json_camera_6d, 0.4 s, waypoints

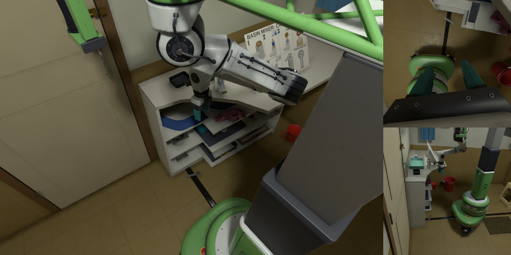R 50 -67 1032, 6 66 75, 62 -62 49, 60. Base. Camera 1587, -4 -64 -77
{"arm": {"position": [0.050, -0.067, 1.032], "rotation": [-0.786, -0.432, 0.442, 0.615, -0.619, 0.489], "gripper": 0.060}, "base": [0.000, 0.000, 0.000]}

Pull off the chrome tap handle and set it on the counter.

{"arm": {"position": [0.053, -0.015, 1.095], "rotation": [-0.109, -0.746, 0.656, 0.993, -0.108, 0.043], "gripper": 0.060}, "base": [0.000, 0.000, 0.000]}
